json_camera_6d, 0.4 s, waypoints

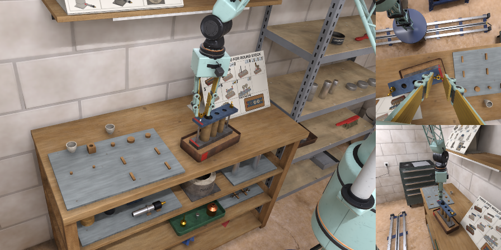R 56 -62 1310, -12 80 59, -96 7 -28, 35. Camera 947, 11 -80 -59
{"arm": {"position": [0.056, -0.062, 1.310], "rotation": [0.264, 0.593, -0.761, -0.957, 0.066, -0.281], "gripper": 0.035}}

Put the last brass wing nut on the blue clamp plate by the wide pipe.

{"arm": {"position": [0.055, -0.060, 1.311], "rotation": [0.262, 0.596, -0.759, -0.958, 0.069, -0.278], "gripper": 0.025}}
